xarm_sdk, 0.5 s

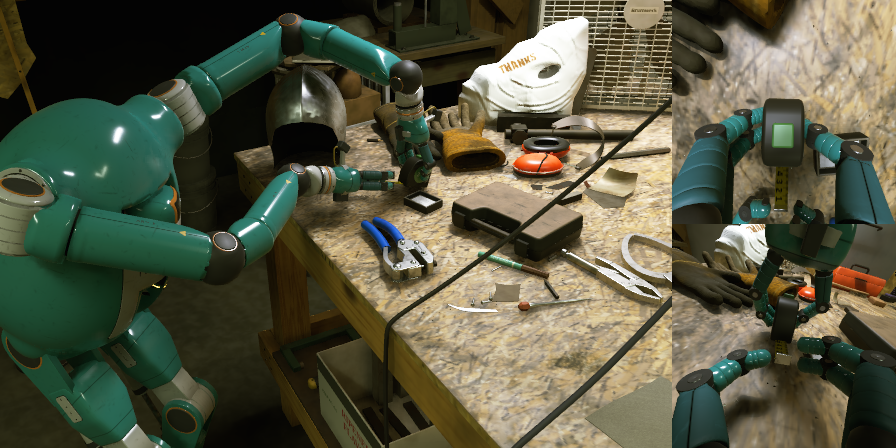R 483 395 48, 62 74 -25, 78 -56 28, 25, tips 0 -22 129, 12 21 131, -12 21 130. L 540 467 39, 9 14 -99, 78 -63 -2, 27, tips 0 22 145, 12 -23 146, -12 -22 147. Camera 884 -951 711, -32 82 -48, 94 34 -4
right.set_servo_cartesian([482.9, 394.8, 48.3, 131.4, -68.1, 100.5])
right.set_gripper_position(170)
right.move_thumb(0.0, -21.6, 129.0)
right.move_index(11.5, 20.7, 130.5)
right.move_middle(-11.5, 20.6, 130.4)
left.set_servo_cartesian([539.9, 467.4, 39.3, -179.0, -9.8, 50.7])
left.set_gripper_position(185)
left.move_thumb(0.0, 22.0, 144.9)
left.move_index(11.5, -22.8, 146.3)
left.move_middle(-11.5, -22.2, 146.7)

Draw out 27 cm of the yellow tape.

right.set_servo_cartesian([483.5, 397.0, 48.4, 131.4, -68.1, 100.5])
right.set_gripper_position(88)
right.move_thumb(0.0, -15.6, 129.0)
right.move_index(11.5, 13.9, 130.5)
right.move_middle(-11.5, 14.2, 130.4)
left.set_servo_cartesian([540.0, 467.4, 38.9, -179.1, -9.8, 50.7])
left.set_gripper_position(86)
left.move_thumb(0.0, -8.9, 129.9)
left.move_index(11.5, 2.2, 137.1)
left.move_middle(-11.5, 4.0, 135.7)
